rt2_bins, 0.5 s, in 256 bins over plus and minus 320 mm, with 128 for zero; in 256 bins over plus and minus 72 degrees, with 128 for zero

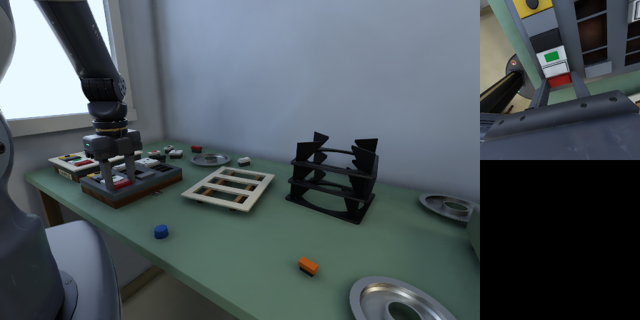R 225 347 854, 0 0 -100, 92 40 0, 44. Base. Camera 181 -241 1085, 53 79 -32, 83 -56 1

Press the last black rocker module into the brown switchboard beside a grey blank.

0 128 128 133 128 128 128 131 128 128 128
